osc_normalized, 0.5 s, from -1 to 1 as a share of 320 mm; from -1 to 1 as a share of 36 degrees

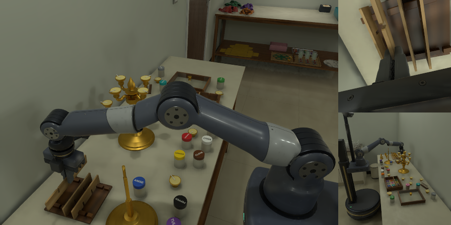R 737 141 93, 10 1 -99, -99 0 -10, 4. Base. Camera 263 566 729, 24 -79 -57, -96 -29 0

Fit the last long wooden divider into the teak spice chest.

[-0.300, -0.177, 0.081, 0.002, 0.013, 0.000, 1.00, 0.000, 0.000, 0.000]
